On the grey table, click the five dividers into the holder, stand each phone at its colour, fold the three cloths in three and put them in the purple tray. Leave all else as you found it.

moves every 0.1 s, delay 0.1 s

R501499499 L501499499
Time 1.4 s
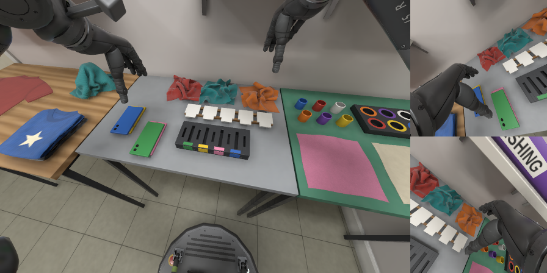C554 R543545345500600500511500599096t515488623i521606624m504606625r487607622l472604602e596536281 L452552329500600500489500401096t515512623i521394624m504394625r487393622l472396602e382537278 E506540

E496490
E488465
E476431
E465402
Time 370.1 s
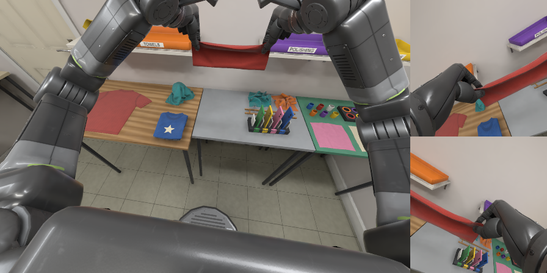C554 R546546366492591540514462591000t515539625i516553626m507545563r490542556l478541551e601560293 L494546374520592535486538408000t516463625i517448626m507455563r490457556l478458551e416554319 E508554

L500498499500500500500
R500499499499500500500
L500498499
B501499500
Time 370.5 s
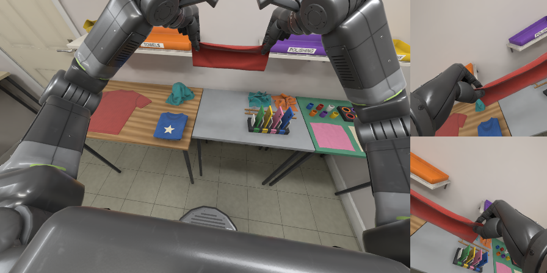C554 R546547366492592539514462592000t515539625i516553626m507545563r490542556l478541551e601561294 L494547374520592535486538408000t516463625i517448626m507455563r490457556l478458551e417556320 E508554

B505495500
B510489500
B516482500
B522475500
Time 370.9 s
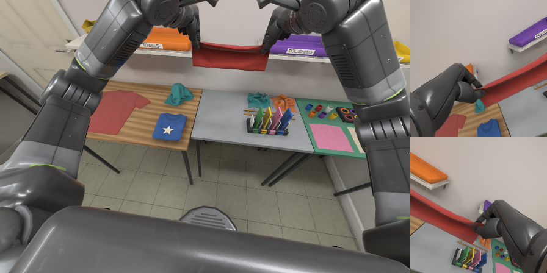C554 R546546366492592539513462592000t515539625i516553626m507545563r490542556l478541551e601561294 L494547374520592535486538408000t515463625i517448626m507455563r490457556l478458551e417556320 E508554

B527470500
B531465500
R500498496 B496503503
R498497495 L498496495 B493506501
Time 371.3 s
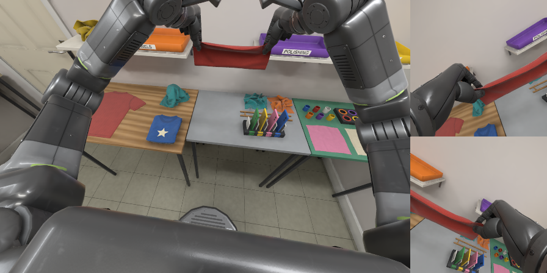C554 R547547366492592539514463592000t515539625i516553626m507545563r490542556l478541551e603561292 L495547374520592535486537408000t515463625i517448626m507455563r490457556l478458551e419556320 E508554

B492507498
hold
hold
L501501503
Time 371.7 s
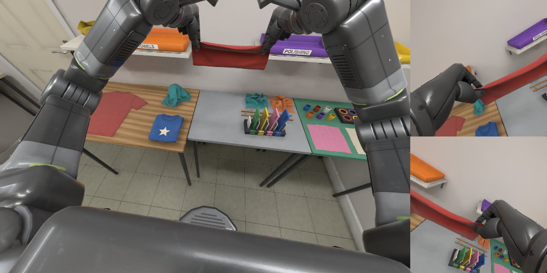C554 R546546366492592539514462592000t515539625i516553626m507545563r490542556l478541551e601561295 L494546374520592535486538409000t515463625i517448626m507455563r490457556l478458551e417556321 E508554

hold
hold
hold
hold
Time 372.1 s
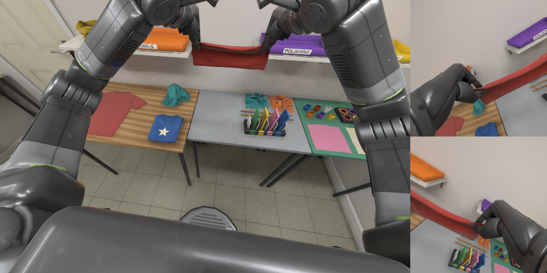C554 R546547366492592539514463592000t515539625i516553626m507545563r490542556l478541551e601561293 L494547374520592534486537408000t515463625i517448626m507455563r490457556l478458551e417556319 E508554

hold
hold
hold
hold
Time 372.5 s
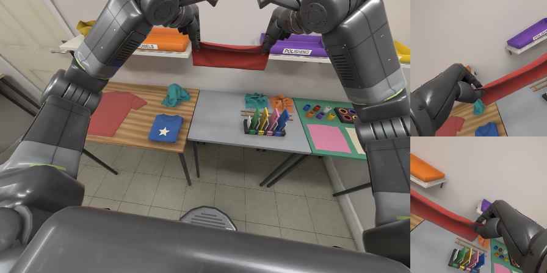C554 R546546366492592539514462592000t515539625i516553626m507545563r490542556l478541551e601561294 L494547374520592535486538408000t515463625i517448626m507455563r490457556l478458551e417556320 E508554

hold
hold
hold
hold
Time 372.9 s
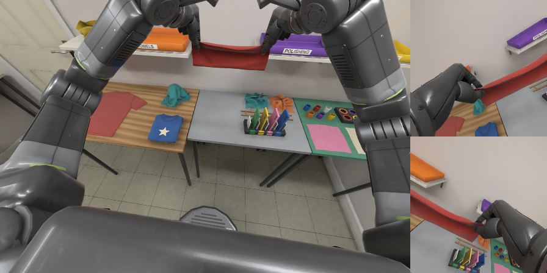C554 R546547366492592539514462592000t515539625i516553626m507545563r490542556l478541551e601561294 L494547374520592535486538408000t515463625i517448626m507455563r490457556l478458551e417556320 E508554

R500499499
hold
L500499499 E490502
E467506
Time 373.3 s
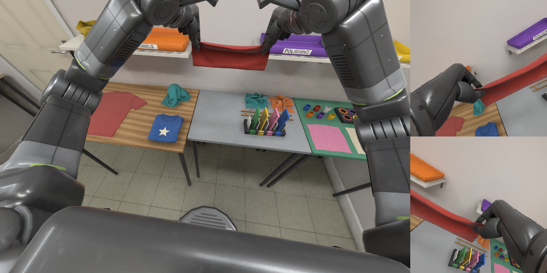C554 R545547366491592539513462592000t515539625i516553626m507545563r490542556l478541551e600560294 L493547374519592535487538408000t515463625i517448626m507455563r490457556l478458551e416556319 E507554

E435511
E402517
E376522
E359525
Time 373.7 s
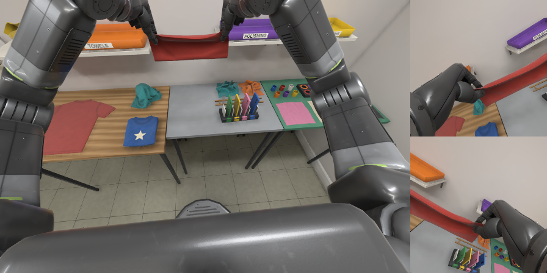C557 R505546375481592535486462592000t515539625i516553626m507545563r490542556l478541551e578560321 L452546367509592539514538408000t515463625i517448626m507455563r490457556l478458551e394555293 E491557

E354526
E360525
E378521
E405516
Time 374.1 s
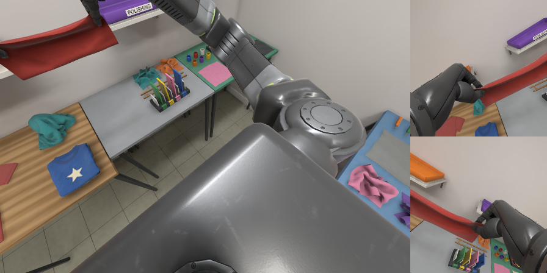C564 R420544353464592517436462567000t515539625i516553626m507545563r490542556l478541551e511558352 L382544316484592537564538433000t515463625i517448626m507455563r490457556l478458551e378553222 E456563

E440510
hold
hold
hold
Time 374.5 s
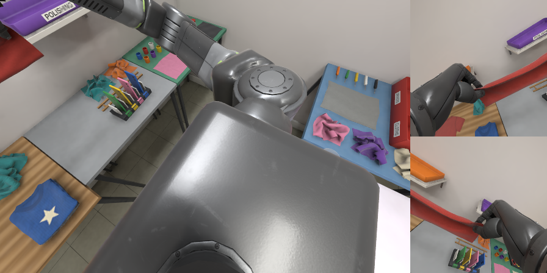C566 R391543328461592507420462547000t515539625i516553626m507545563r490542556l478541551e479557352 L364543283475592531580538453000t515463625i517448626m507455563r490457556l478458551e385552191 E440566

hold
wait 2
E501500
E513496
E538488
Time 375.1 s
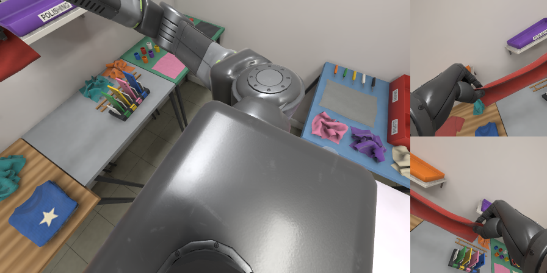C566 R391543328461592507420462547000t515539625i516553626m507545563r490542556l478541551e479557352 L364543283475592531580538453000t515463625i517448626m507455563r490457556l478458551e385552191 E440566

E571478
E602468
E626460
E639456
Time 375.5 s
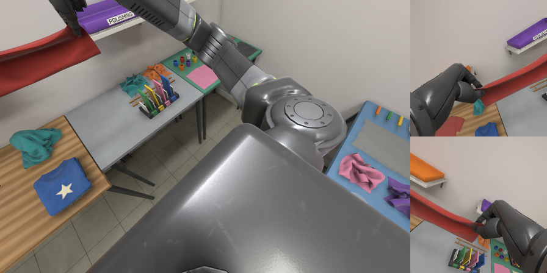C559 R435545360466592521444462574000t515539625i516553626m507545563r490542556l478541551e525559349 L393545328489592538556538426000t515463625i517448626m507455563r490457556l478458551e378554236 E462559

E637457
E622461
E596470
E561481
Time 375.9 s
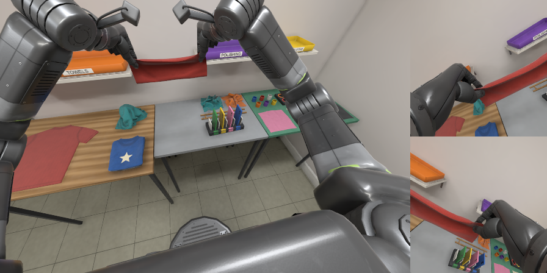C550 R505548373481592535486462592000t515539625i516553626m507545563r490542556l478541551e578562320 L452548365509592539514538408000t515463625i517448626m507455563r490457556l478458551e394557291 E491550

hold
hold
hold
hold
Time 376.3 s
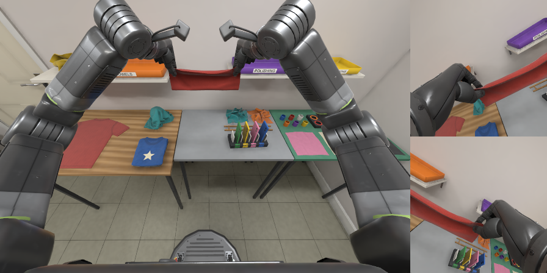C547 R527549370486592537501462593000t515539625i516553626m507545563r490542556l478541551e591563306 L474549370515592537499538407000t515463625i517448626m507455563r490457556l478458551e405558306 E500547

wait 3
B505500500
B516499500
B529499500
B539498501
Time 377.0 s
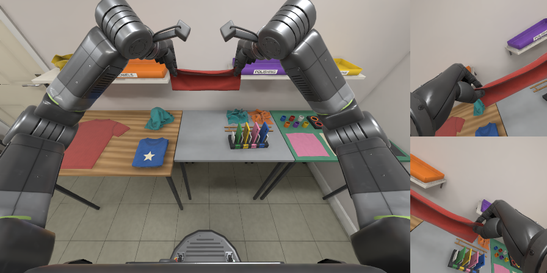C547 R527548371486591538501462592000t515539625i516553626m507545563r490542556l478541551e591563310 L474548371515591538499538408000t515463625i517448626m507455563r490457556l478458551e405559311 E500547

B545498501
B547498501
B544498501
B537498501
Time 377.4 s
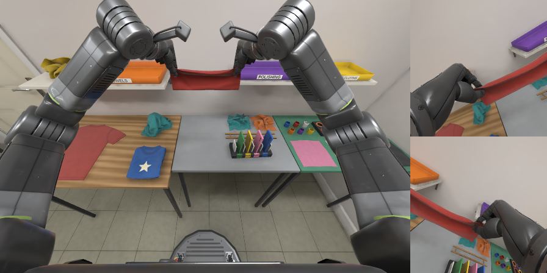C547 R527550370486592537501463593000t515539625i516553626m507545563r490542556l478541551e591563305 L474550371515592537499537407000t515463625i517448626m507455563r490457556l478458551e405559305 E500547

B526498500
B513499500
B504497500
B504491500
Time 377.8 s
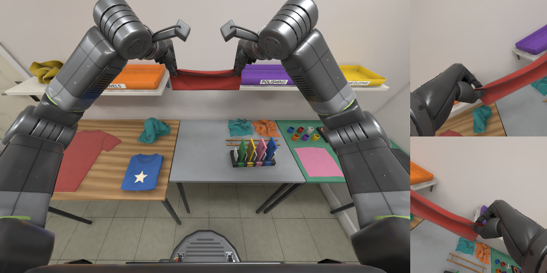C548 R527549368486592537501463593000t515539625i516553626m507545563r490542556l478541551e591563303 L474549369515592537499537407000t515463625i517448626m507455563r490457556l478458551e405558304 E500547

B509482500
B514473500
B519464500
B523457499
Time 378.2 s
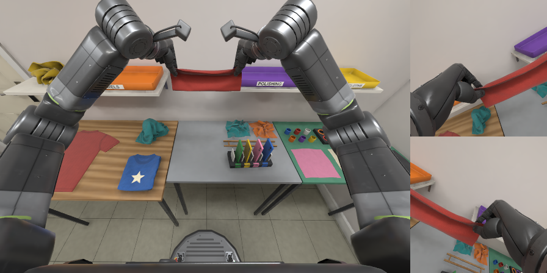C547 R528549370487592538501462593000t515539625i516553626m507545563r490542556l478541551e596563308 L475549371515592537499538407000t515463625i517448626m507455563r490457556l478458551e410558309 E500547

B527451499
B529447500
B530443500
B530442500
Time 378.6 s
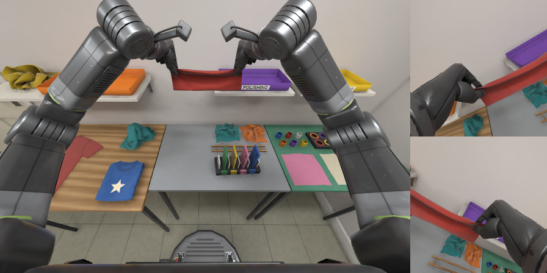C547 R527549370486592537501463593000t515539625i516553626m507545563r490542556l478541551e591563306 L474549371515592537499538407000t515463625i517448626m507455563r490457556l478458551e406558306 E500547

B531441500
B531442500
B530443499
B528447499
